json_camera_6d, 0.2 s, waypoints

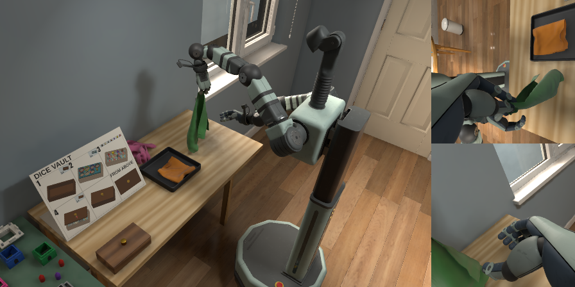R 34 -130 1769, -97 23 11, -1 -47 88, 44, tips 13 11 104, 18 67 105, 3 68 105, -10 68 102. L -62 -240 1626, -1 37 93, -34 -88 35, 0, tips 13 -39 105, 22 -43 106, 2 -40 106, -8 -36 47. Base. Camera 1194, 8 -78 -62
{"right": {"position": [0.034, -0.130, 1.769], "rotation": [-0.259, -0.852, -0.455, -0.008, -0.469, 0.883], "gripper": 0.044, "thumb": [0.013, 0.011, 0.104], "index": [0.018, 0.067, 0.105], "middle": [0.003, 0.068, 0.105], "ring": [-0.010, 0.068, 0.102]}, "left": {"position": [-0.062, -0.240, 1.626], "rotation": [-0.942, 0.308, -0.132, -0.335, -0.876, 0.347], "gripper": 0.000, "thumb": [0.013, -0.039, 0.105], "index": [0.022, -0.043, 0.106], "middle": [0.002, -0.040, 0.106], "ring": [-0.008, -0.036, 0.047]}, "base": [0.000, 0.000, 0.000]}

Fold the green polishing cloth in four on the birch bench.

{"right": {"position": [0.030, -0.131, 1.767], "rotation": [-0.247, -0.857, -0.452, -0.002, -0.466, 0.885], "gripper": 0.044, "thumb": [0.013, 0.011, 0.104], "index": [0.018, 0.067, 0.105], "middle": [0.003, 0.067, 0.105], "ring": [-0.010, 0.068, 0.102]}, "left": {"position": [-0.061, -0.240, 1.626], "rotation": [-0.925, 0.348, -0.153, -0.380, -0.860, 0.340], "gripper": 0.000, "thumb": [0.014, -0.055, 0.099], "index": [0.017, -0.032, 0.102], "middle": [0.004, -0.033, 0.101], "ring": [-0.008, -0.035, 0.048]}, "base": [0.000, 0.000, 0.000]}
